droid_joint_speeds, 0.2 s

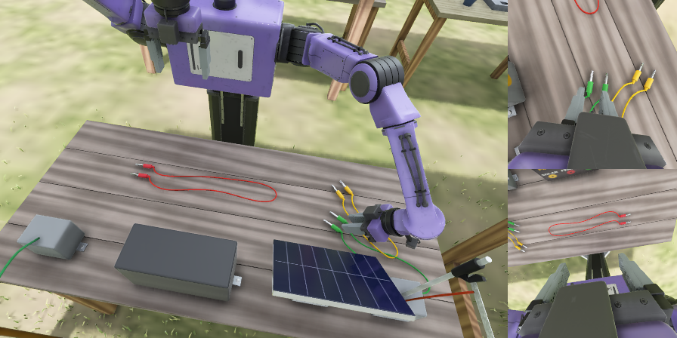R joints 142 25 81 99 98 119 -147, 357 -31 422, 0 0 -100, 0 -100 0, 94. L joints 113 30 -13 58 45 -100 -129, 485 455 71, -29 -46 -84, -85 53 0, 30. Torso joints 741. Base. Camera 864 178 772, -60 -3 -80, -14 99 6

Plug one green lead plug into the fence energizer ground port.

[0.00, 0.00, 0.00, 0.00, 0.00, 0.00, 0.00, 0.00, 0.06, -0.07, -0.07, 0.20, -0.03, 0.20, -0.13, 0.68, 0.000, 0.000, 0.000, 0.00]
